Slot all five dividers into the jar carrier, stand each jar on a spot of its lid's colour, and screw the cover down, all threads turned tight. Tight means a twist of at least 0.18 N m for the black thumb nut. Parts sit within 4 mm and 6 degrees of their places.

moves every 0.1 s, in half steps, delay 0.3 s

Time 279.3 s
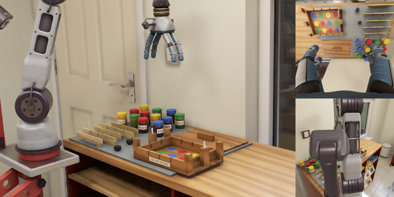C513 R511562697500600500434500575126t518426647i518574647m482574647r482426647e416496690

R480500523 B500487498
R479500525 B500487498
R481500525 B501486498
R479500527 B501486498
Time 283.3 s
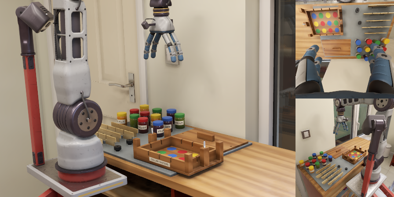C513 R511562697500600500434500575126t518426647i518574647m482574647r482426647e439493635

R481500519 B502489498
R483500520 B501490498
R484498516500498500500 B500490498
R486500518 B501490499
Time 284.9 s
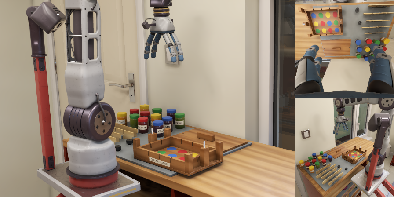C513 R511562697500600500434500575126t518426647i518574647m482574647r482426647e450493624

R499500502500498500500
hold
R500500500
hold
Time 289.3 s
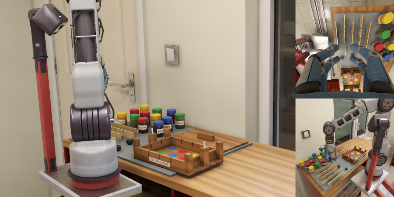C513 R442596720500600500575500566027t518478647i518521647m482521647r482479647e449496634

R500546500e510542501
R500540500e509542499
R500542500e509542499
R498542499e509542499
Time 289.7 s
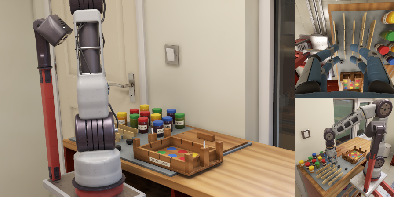C513 R442606721500600500575500566027t518478647i518521647m482521647r482479647e451505635

R498544499e506542500
R498544499e506542500
R500542500e506542500
R501542498e505542497
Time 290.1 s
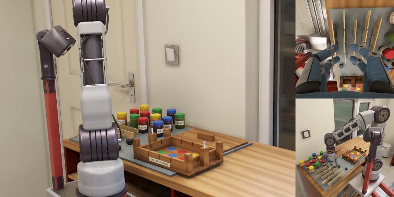C513 R442616721500600500575500566027t518478647i518521647m482521647r482479647e453514635

R499542497e505542497
R498542499e504542499
R500536500e503542497
R500526500e504538493
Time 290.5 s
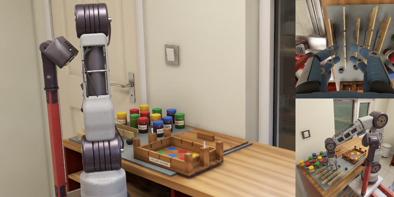C513 R442626720500600500575500566027t518478647i518521647m482521647r482479647e454523635

R498512499
hold
hold
hold
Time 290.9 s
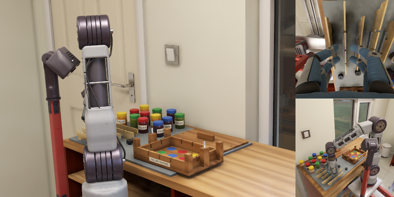C513 R442633720500600500575500566027t518478647i518521647m482521647r482479647e455532634

hold
hold
hold
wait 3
R504514501t500503500i500498500m500498500r500502500
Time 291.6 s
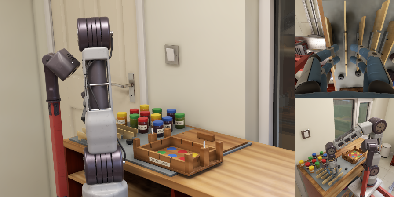C513 R442634720500600500575500566027t518478647i518521647m482521647r482479647e455533634

R506526502t500506500i500495500m500495500r500505500
R506532502i500495500m500495500r500505500
R502526501502500501500t500506500i500495500m500495500r500505500
R500518500t500506500i500495500m500495500r500505500
R500510500t500506500i500495500m500495500r500505500
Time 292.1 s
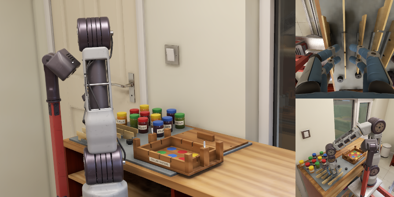C513 R442637720500600500575500566020t518483647i518518647m482518647r482481647e455533636

Rt500506500i500495500m500495500r500505500
R500502500t500506500i500495500m500495500r500505500
Rt500505500i500495500m500495500r500505500
Rt500501500i500494500m500494500r500505500
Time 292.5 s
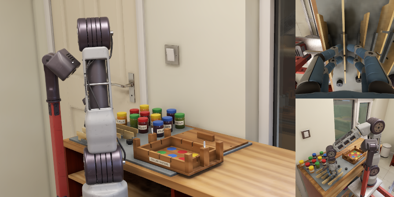C513 R442641720500600500575500566007t518490647i518513647m482513647r482487647e454533637

Rt500502499i500498499m500498499r500501499
Rt500514493i500483491m500483491r500516492
Rt500525486i500470481m500470481r500530481
Rt500531480i500461472m500461472r500539472
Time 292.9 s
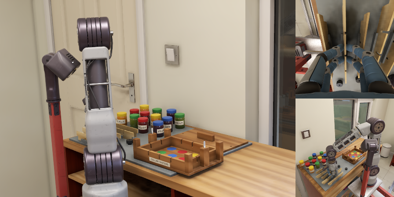C513 R442641720500600500575500566001t518492648i518509648m482509648r482492647e454533637

R500496500r500537473
R500480500
R503460499t500529481i500461472
R512436489r500536474
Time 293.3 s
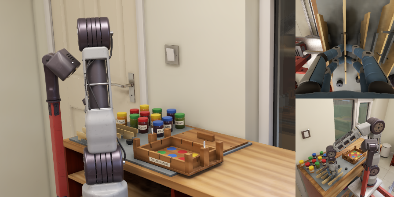C513 R442641720500600500575500567000t518495647i518508646m482508646r482494645e454533637

R527422475
R548432455
R565458435
R575478425
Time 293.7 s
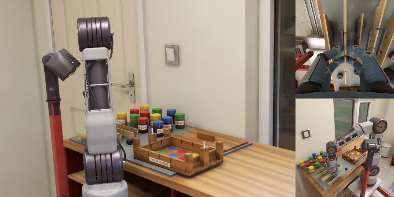C513 R443633720500600500575500566000t518495646i518508646m482507646r482494645e455533633

R578490422
R580496423498498499500
R580498423
R578498422
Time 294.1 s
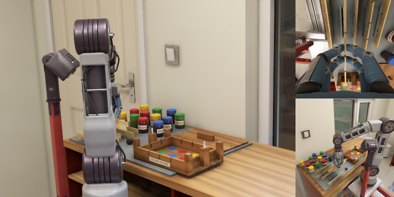C513 R458622705499600501575500566000t518495646i518508646m482507646r482494645e456533615

R578498422
R580498421
R580498421
R580498423499498497500
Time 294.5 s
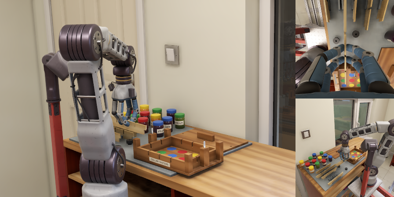C513 R473621691499600501574500567000t518495646i518508646m482507646r482494645e449536601

R580498423
R580498423
R580500423
R574506427497498497500
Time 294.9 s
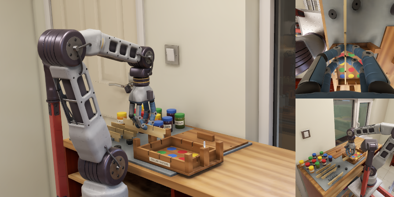C513 R491620672499600501574500568000t518495646i518508646m482507646r482494645e435538598

R567514435
R552524450
R537530464
R521528481
